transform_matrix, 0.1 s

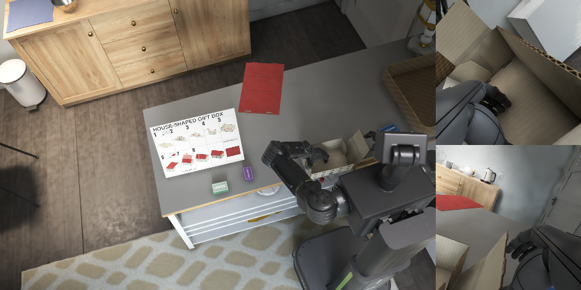R 392 -219 882, 37 28 -88, 91 -28 30, 53, tips 12 8 104, 18 74 105, 3 74 105, -10 74 102, -23 74 92. L 436 -7 755, 1 0 -100, 7 100 0, 60, tips 12 -3 104, 18 -75 105, 3 -76 105, -11 -75 102, -23 -78 91. Base. Camera -323 552 2518, 51 -6 -86, -30 -95 -12
right matrix: 0.164 0.913 0.372 0.392 0.918 -0.280 0.282 -0.219 0.362 0.296 -0.884 0.882; gripper: 0.053; thumb: 0.012 0.008 0.104; index: 0.018 0.074 0.105; middle: 0.003 0.074 0.105; ring: -0.010 0.074 0.102; little: -0.023 0.074 0.092
left matrix: -0.998 0.066 0.013 0.436 0.066 0.998 0.004 -0.007 -0.013 0.005 -1.000 0.755; gripper: 0.060; thumb: 0.012 -0.003 0.104; index: 0.018 -0.075 0.105; middle: 0.003 -0.076 0.105; ring: -0.011 -0.075 0.102; little: -0.023 -0.078 0.091
base: 0.000 0.000 0.000

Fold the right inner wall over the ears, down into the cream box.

right matrix: -0.044 0.962 0.269 0.398 0.923 -0.064 0.379 -0.183 0.381 0.265 -0.885 0.882; thumb: 0.014 0.007 0.104; little: -0.023 0.075 0.092
left matrix: -0.998 0.068 0.005 0.434 0.069 0.997 0.035 -0.003 -0.003 0.036 -0.999 0.745; gripper: 0.059; thumb: 0.012 -0.004 0.104; middle: 0.003 -0.074 0.108
